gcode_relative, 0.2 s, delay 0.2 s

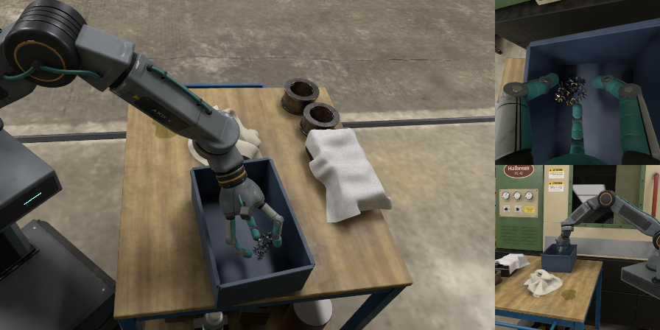R 676 334 924, 63 -13 -77, -75 -36 -55, 58, tips 0 -41 146, 28 16 147, -33 19 146. Camera 833 -54 1641, -32 58 -75, 80 59 11

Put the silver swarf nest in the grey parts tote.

G91 G1 X0.8 Y-0.8 Z-8.5 A0.0 B0.0 C0.0 S43.0
